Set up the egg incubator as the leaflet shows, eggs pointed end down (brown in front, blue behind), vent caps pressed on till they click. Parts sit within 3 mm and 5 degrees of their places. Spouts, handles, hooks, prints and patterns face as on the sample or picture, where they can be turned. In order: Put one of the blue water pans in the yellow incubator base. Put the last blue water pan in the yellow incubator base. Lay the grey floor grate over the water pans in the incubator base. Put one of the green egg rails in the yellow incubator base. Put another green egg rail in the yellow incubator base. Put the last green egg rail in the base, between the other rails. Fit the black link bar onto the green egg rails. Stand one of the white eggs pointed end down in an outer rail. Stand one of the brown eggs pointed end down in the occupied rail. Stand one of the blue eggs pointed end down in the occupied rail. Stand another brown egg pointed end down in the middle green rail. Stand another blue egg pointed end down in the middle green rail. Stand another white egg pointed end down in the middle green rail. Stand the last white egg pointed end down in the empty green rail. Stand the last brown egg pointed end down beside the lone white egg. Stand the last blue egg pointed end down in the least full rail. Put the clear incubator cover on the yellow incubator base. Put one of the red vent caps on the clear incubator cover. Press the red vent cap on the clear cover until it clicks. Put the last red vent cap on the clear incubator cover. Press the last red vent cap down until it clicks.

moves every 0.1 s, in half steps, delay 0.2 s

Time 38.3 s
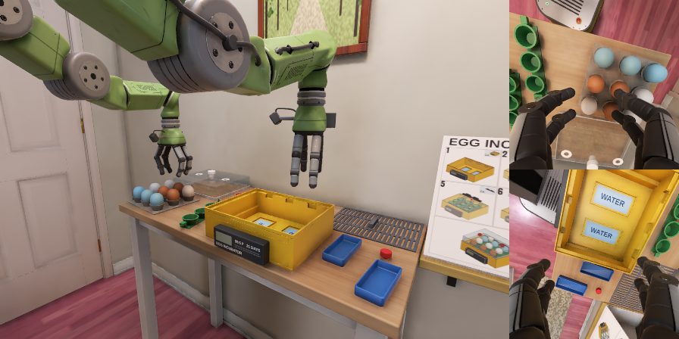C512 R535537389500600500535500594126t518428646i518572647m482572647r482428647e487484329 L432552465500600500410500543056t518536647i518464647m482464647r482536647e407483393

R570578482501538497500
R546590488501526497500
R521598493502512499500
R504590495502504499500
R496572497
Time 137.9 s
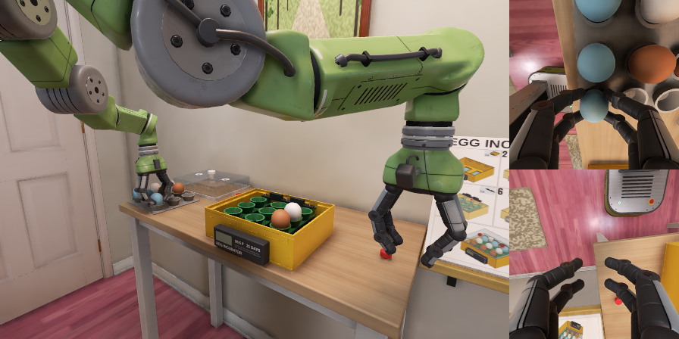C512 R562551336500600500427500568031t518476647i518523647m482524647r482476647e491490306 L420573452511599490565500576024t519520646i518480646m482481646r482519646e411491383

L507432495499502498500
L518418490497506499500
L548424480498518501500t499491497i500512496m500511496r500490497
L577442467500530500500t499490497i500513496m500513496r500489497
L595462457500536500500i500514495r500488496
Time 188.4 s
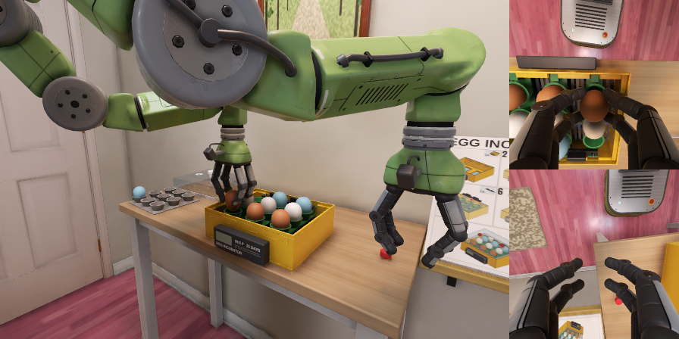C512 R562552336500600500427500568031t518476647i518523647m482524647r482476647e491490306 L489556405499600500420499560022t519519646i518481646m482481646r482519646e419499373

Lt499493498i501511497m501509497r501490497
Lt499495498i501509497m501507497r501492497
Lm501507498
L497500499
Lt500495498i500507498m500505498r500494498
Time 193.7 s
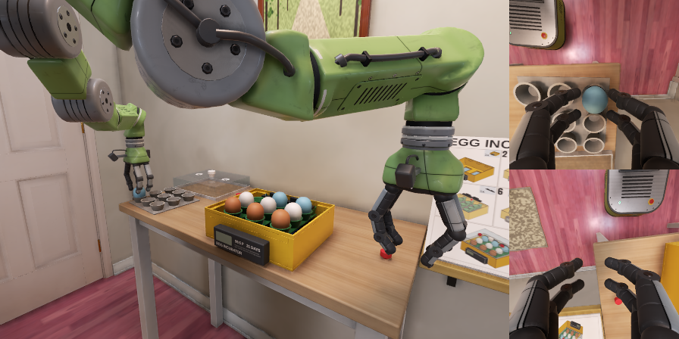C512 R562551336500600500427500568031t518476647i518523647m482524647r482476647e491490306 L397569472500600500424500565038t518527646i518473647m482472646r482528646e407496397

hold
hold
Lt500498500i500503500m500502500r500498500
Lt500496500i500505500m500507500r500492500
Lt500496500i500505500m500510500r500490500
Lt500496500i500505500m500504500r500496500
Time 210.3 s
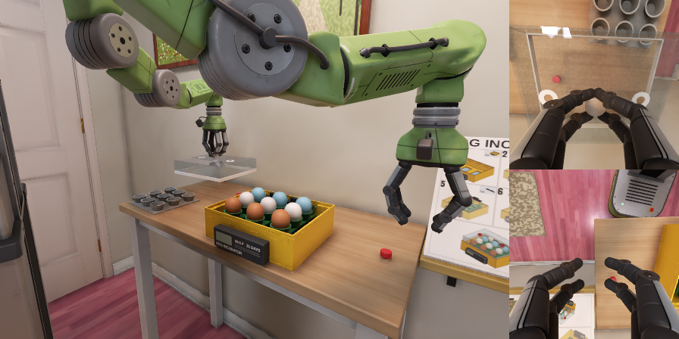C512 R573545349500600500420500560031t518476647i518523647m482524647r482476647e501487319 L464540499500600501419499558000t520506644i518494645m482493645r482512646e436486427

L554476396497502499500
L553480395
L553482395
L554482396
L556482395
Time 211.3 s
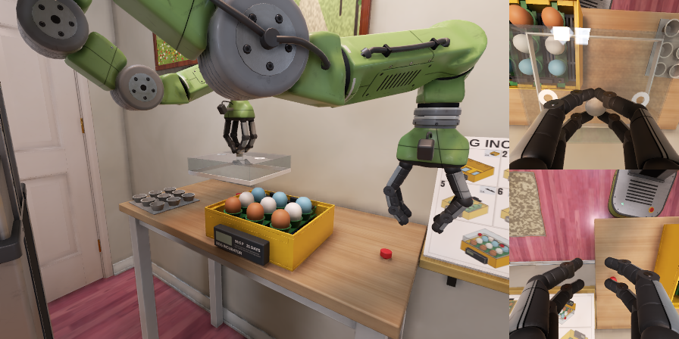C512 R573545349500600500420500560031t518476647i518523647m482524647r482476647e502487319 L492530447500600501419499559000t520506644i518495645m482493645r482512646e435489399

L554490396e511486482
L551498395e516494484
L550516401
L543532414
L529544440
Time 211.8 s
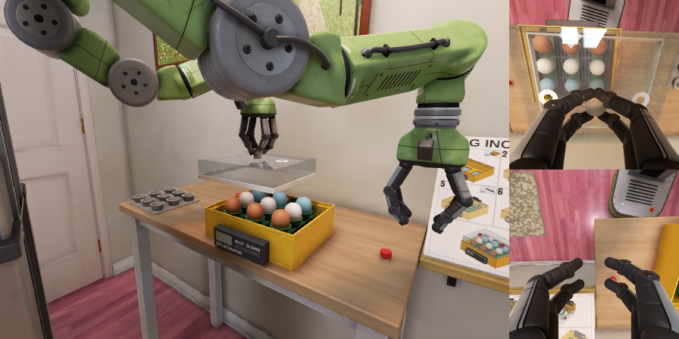C512 R573545349500600500420500560031t518476647i518523647m482524647r482476647e502487319 L506527420499600501420499560000t520506644i518495645m482493645r482512646e437487394

L515546469
L505530488
hold
hold
hold
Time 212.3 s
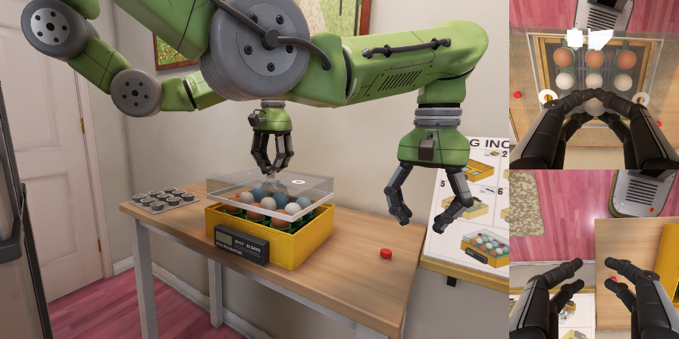C512 R573545349500600500420500560031t518476647i518523647m482524647r482476647e502487319 L513537407499600500420499560000t520506644i518495645m482493645r482512646e440493392

L497498499499502498500
hold
L498498501
L499500503500498500500
L499504503
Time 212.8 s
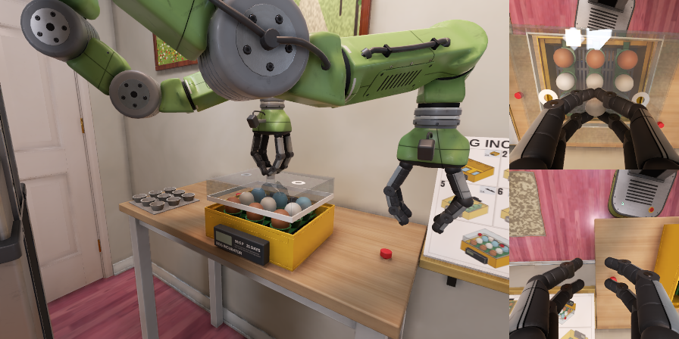C512 R573545349500600500420500560031t518476647i518523647m482524647r482476647e502487319 L513537407500600500420500560000t520506644i518495645m482493645r482512646e440493392

L498512501
L497518499
L497522499
L497520499
L497516499
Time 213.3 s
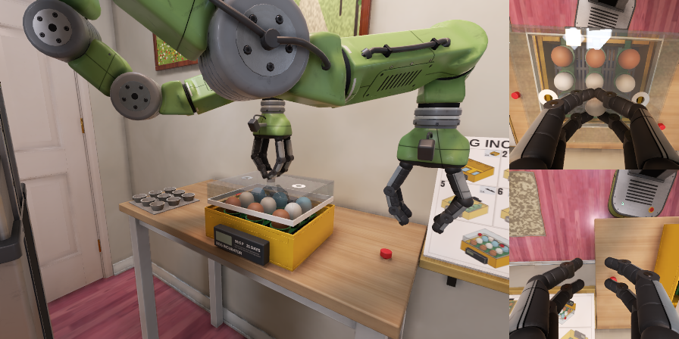C512 R573545349500600500420500560031t518476647i518523647m482524647r482476647e502487319 L513540407500600500420500560000t520506644i518495645m482493645r482512646e440494392

L497510499502500499500
hold
hold
hold
hold
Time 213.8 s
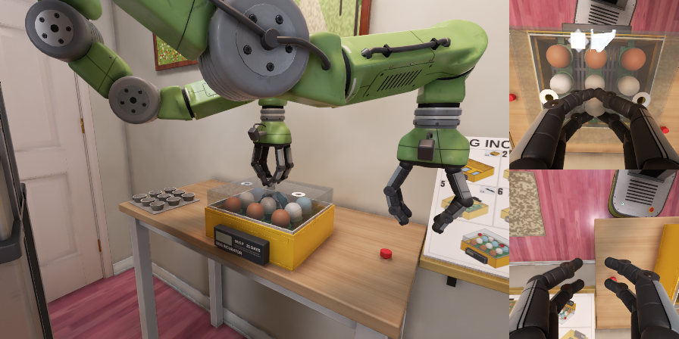C512 R573545349500600500420500560031t518476647i518523647m482524647r482476647e502487319 L513544407500600501420500560000t520506644i518494646m482493645r482512646e439496391

hold
L496498500
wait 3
L497500499t499488494i500522487m500521488r500475487
Lt499499498i500508495m500508495r500488494
Lt499511501i500490500m500492500r500503499
Lt499515502i500484501m500486501r500509500
Lt499516503i500483502m500485502r500510501
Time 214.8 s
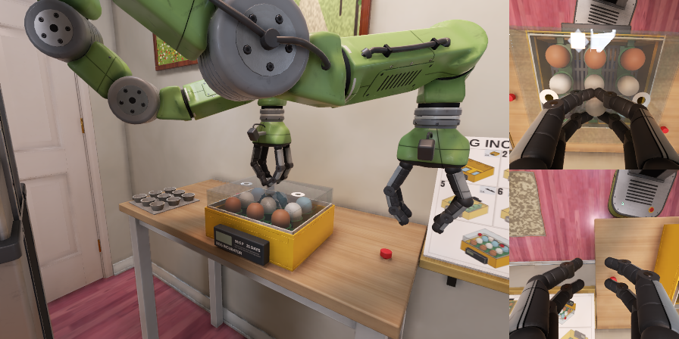C512 R573545349500600500420500560031t518476647i518523647m482524647r482476647e502487319 L513544407500600501420500560000t520507644i518494645m482492645r482513646e439496391

Lt499511502i500487502r500509501
Lt499503500i500496500m500496500r500503500
Lt499499500i500501500m500501500
R500500509 L498488501m500501500r500499500
R502508524 L498470501t500498500
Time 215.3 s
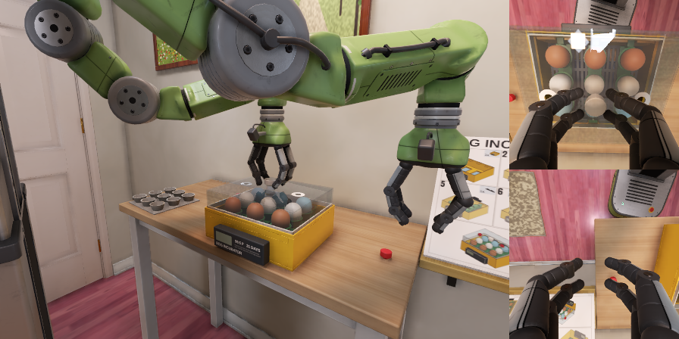C512 R573545349500600500420500560031t518476647i518523647m482524647r482476647e502487320 L513545407500600500420500560031t518524647i518477647m482477646r482523647e439496391

R506524547 L497450506t500501500i500498500m500498500r500501500
R510538568 L494432515i500498500
R515548583 L485436538
R514552591 L476464571
R514554591 L468490594
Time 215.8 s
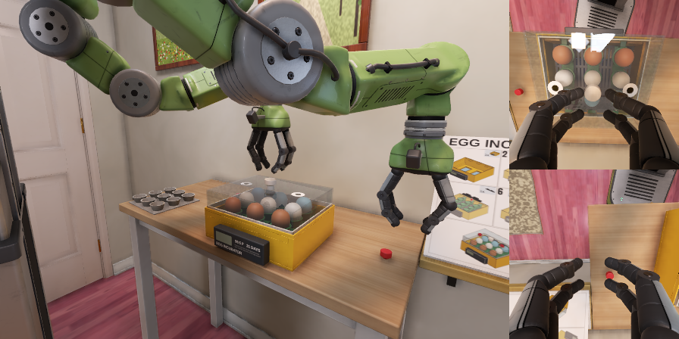C512 R575551360500600500420500560031t518476647i518523647m482524647r482476647e506488323 L513533410501600501420500560030t518523647i518477647m482477646r482523646e440493392

R513556589 L464502603
R511556572 L464506603
R505552545 L465508602
R501538522 L466514599
L466526595502502499500
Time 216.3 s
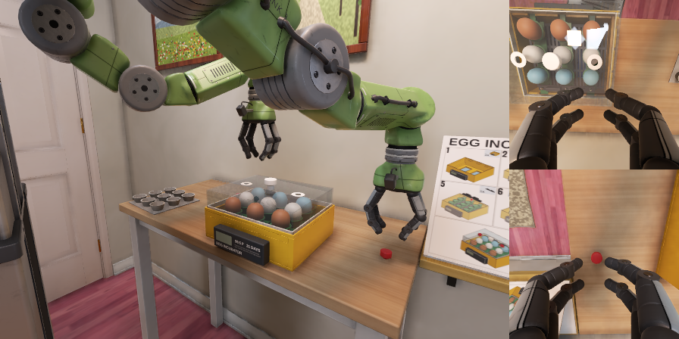C512 R579566382499600499420500560031t518476647i518523647m482524647r482476647e517489336 L505532434500600500420500560031t518523647i518477647m482476646r482523646e439490397

L471546576e503508526
L483570546
R499500498 L491578521
L497568506
L499544498
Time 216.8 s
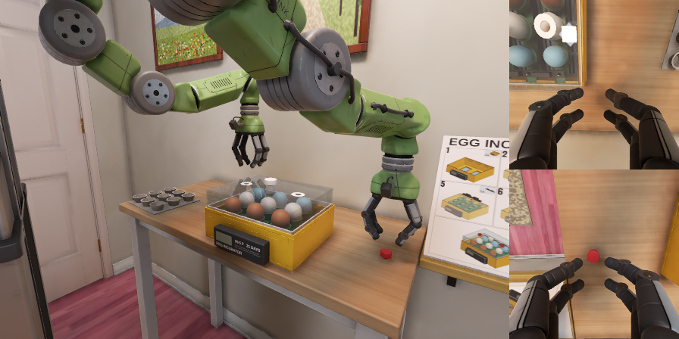C512 R579570383500600500420500560031t518476647i518523647m482524647r482476647e519490338 L498544454500600499420501560031t518523647i518477647m482476646r482523646e440491404

L500518496
L499508494i500496501
Li500494501
Li500493502
Li500492502
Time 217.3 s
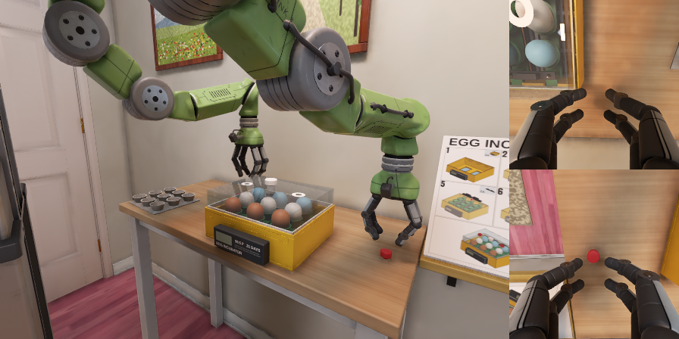C512 R579570383500600500420500560031t518476647i518523647m482524647r482476647e519490338 L498551455501600500420501560026t518523647i518481645m482476646r482523646e440495404

Li500491502
R502500499 Li500490502
hold
Li500489503
Li500488503
hold
L502502495i500487503
L498482497500500500500
L497460502i500487502
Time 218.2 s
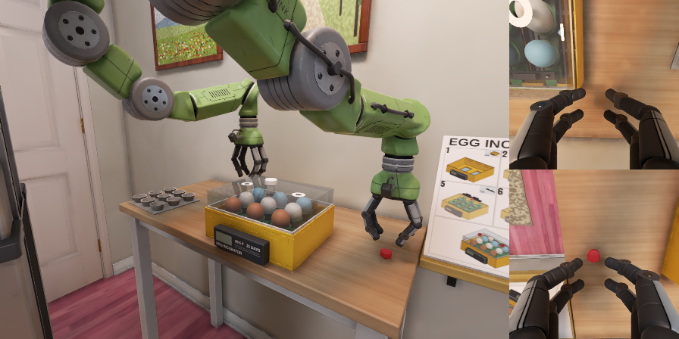C512 R579570383500600500420500560031t518476647i518523647m482524647r482476647e519490338 L498551455501600500420501561028t518523647i518480646m482476646r482523646e440495404

L492452523
R499498498 L485464547i500503499
L478504567i500508498
L475544583
L476568587i500505499
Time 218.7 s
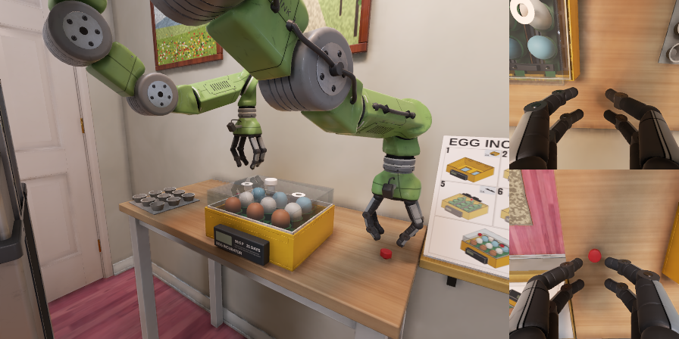C512 R580570383500600500420500560031t518476647i518523647m482524647r482476647e519490338 L496543461502600500421501561038t518523647i518470648m482476646r482523646e441492406

R498500501 L476574584
R499512498 L479578576503500501500
R499522498 L480576566
R499528498 L485566547
R499526498 L491552525
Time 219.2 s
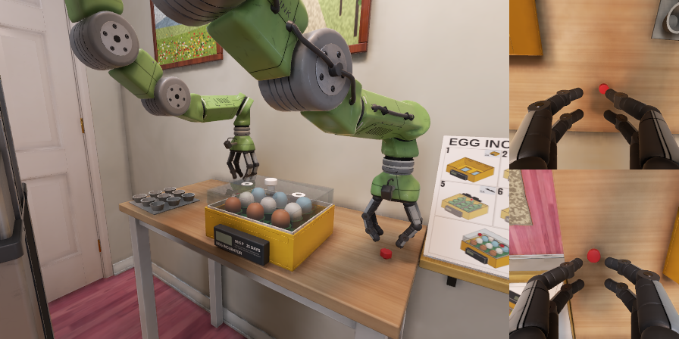C512 R579572383500600500420500560031t518476647i518523647m482524647r482476647e519490338 L490561483500600499421501561031t518523647i518476647m482476646r482523646e445492419

R498522497 L496532509
R499516498
R498508497
hold
hold
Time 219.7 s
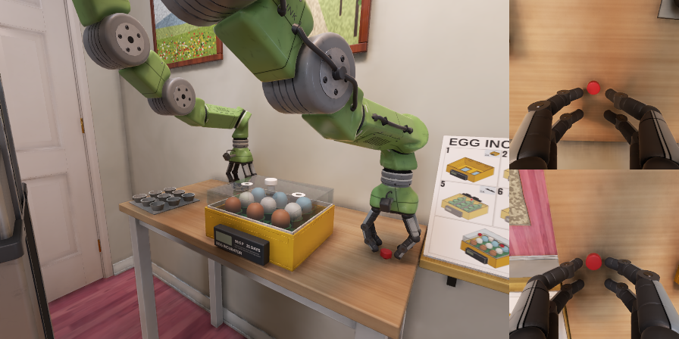C512 R579578384500600500420500560031t518476647i518523647m482524647r482476647e521491339 L489571488501600500420501561031t518523647i518476647m482476646r482523646e446492425

Rt500503500i500497500m500497500r500503500
Rt500505500i500495500m500495500r500508500
Rt500505500i500495500m500495500r500505500
Rt500505500i500495500m500495500r500505500
Rt500505500i500495500m500495500r500505500
Rt500501500i500499500m500498500r500502500
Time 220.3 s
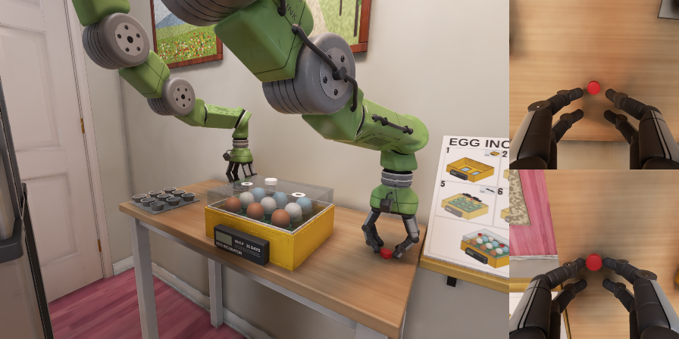C512 R580578384500600500420500560023t518481647i518520647m482520647r482482647e521491339 L489571488501600500420500561031t518523647i518476647m482476646r482523646e446492425

Rt500507497i500490496m500492497r500508497
Rt500512494i500481492m500485493r500515493
R499496498t500516493i500476490m500481491r500519491
R499480498t500516493i500477490
R499460498t500517494i500476490m500488495r500511495
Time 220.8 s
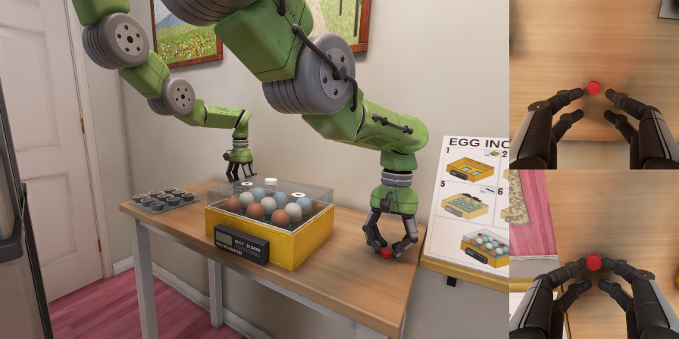C512 R580578383500600500420500560019t518483646i518518647m482510644r482491644e521491339 L489571488501600500420500561031t518523647i518476647m482476646r482523646e446492425

R493438499
R486420503
R468412509
R449412515t500515494i500478491m500491496r500510496
R431422520499500503500t500514494i500479491m500492496r500509496
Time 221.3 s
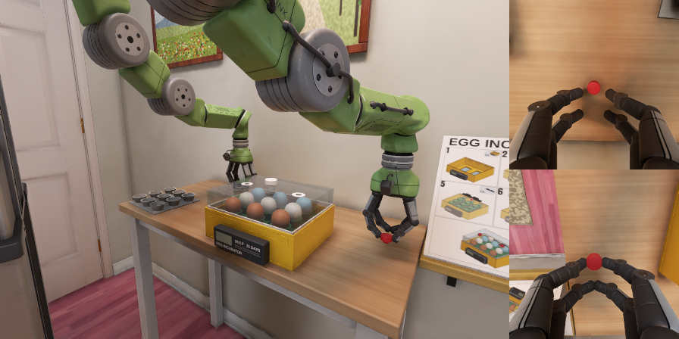C512 R579566384501600500420500560018t518484647i518518646m482506643r482494643e517490337 L489571488501600500420500561031t518523647i518476647m482476646r482523646e446492425

R420434524t500513494i500480492m500493496r500508496e462484494
R413446528t500513495i500481493m500494497r500507497
R408452529t500512495r500506497
R404458529t500513495r500507497
R402464530
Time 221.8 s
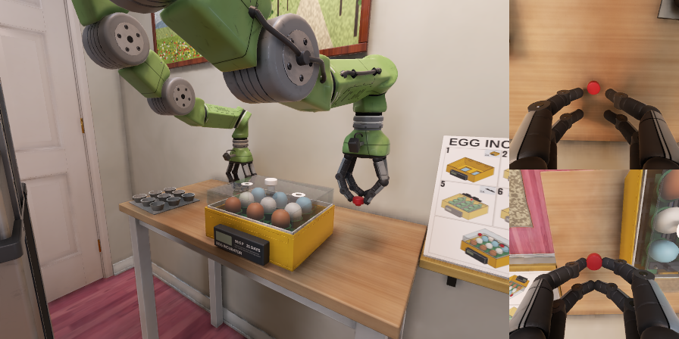C512 R561547390500600500420500560018t518484647i518518647m482506643r482494643e507487334 L489571488501600500420500561031t518523647i518476647m482476646r482523646e446492425

R405474530
R412484527
R433502519
R454518512
R478516506t500509497i500486495m500499500r500502499
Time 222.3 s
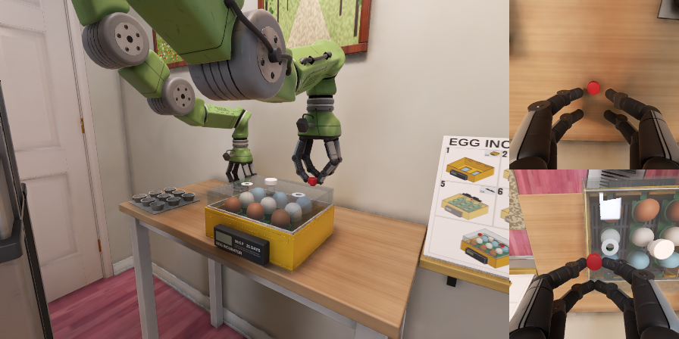C512 R538539398500600500420500560018t518484647i518518647m482506643r482494643e497487332 L489571488501600500420500561031t518523647i518476647m482476646r482523646e446492425

R494506501t500505498i500491497m500503501r500497501
hold
Rt500506498 L499498498
Rt500508497i500490497m500499500r500501500
Ri500489496
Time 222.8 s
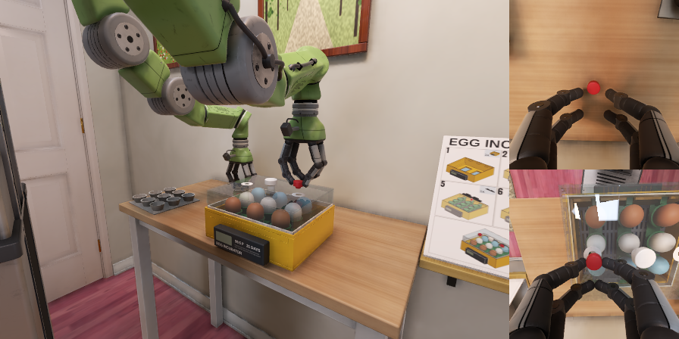C512 R532542400500600500420500560019t518482647i518518647m482508644r482492644e496488332 L489571488501600500420500561031t518523647i518476647m482476646r482523646e446492425

R498498497
L501498497
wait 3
R500500496
R502504495
R502512495
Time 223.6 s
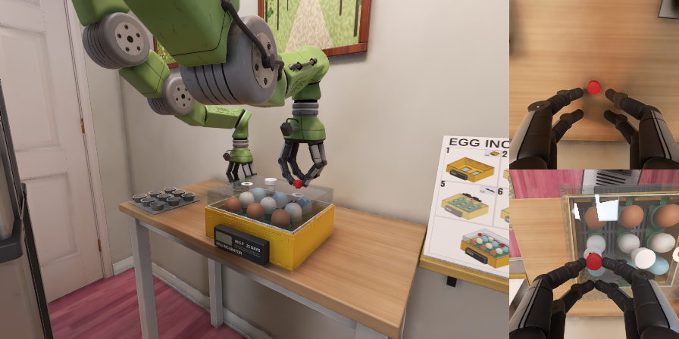C512 R532541399500600500420500560019t518483647i518518647m482508644r482493644e496488331 L489571488501600500420500561031t518523647i518476647m482476646r482523646e446492425

R500520496
R501520497
R501516497
hold
R498502497
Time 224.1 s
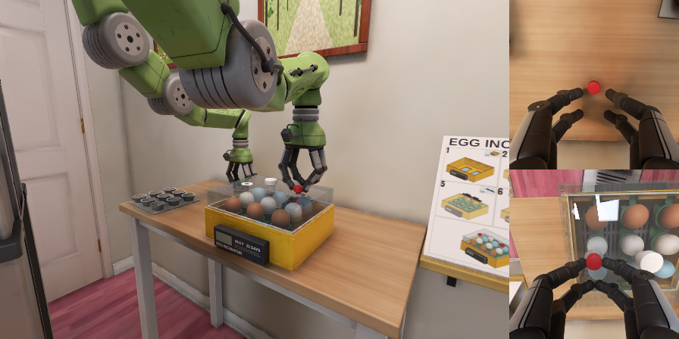C512 R532545399499600500420500560019t518483647i518518647m482508644r482493644e496489331 L489571488501600500420500561031t518523647i518476647m482476646r482523646e446492425

hold
hold
Rt500506498i500492498
Rt500502499i500497499
Rt500499500i500501500m500501500r500499500
Rt500499500i500501500m500502500r500498500
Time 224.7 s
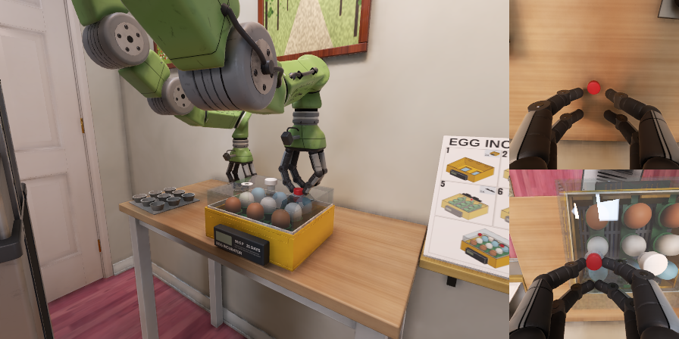C512 R532546399500600500420500560019t518483647i518518647m482508644r482493644e496490331 L489571488501600500420501561031t518523647i518476647m482476646r482523646e446492425

Rt500498500i500502500m500503500r500497500
Rt500498500i500502500m500503500r500497500
Rt500495500i500504500m500508501r500492501
Rt500497500i500503500m500509502r500490502
Ri500501499m500509502r500491502
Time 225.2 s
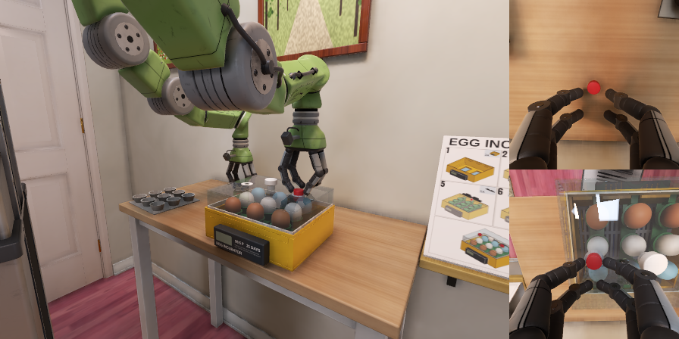C512 R532546399500600500420500560025t518480647i518521647m482511644r482490644e496490331 L489571488501600500420501561031t518523647i518476647m482476646r482523646e446492425

Rr500493502
R499498498m500504501
R499490498
R499480498
R498476497r500499500
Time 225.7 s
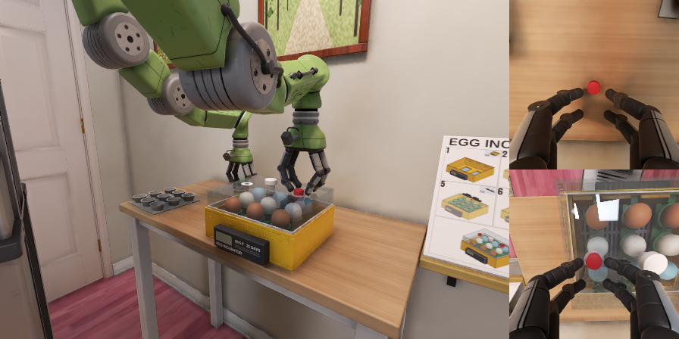C512 R532546399500600500420500560029t518477647i518523646m482521646r482479646e496490331 L489571488501600500420500561031t518523647i518476647m482476646r482523646e446492425

R500478496
R498486497
hold
hold
Rt500504499i500498500m500498500r500503500
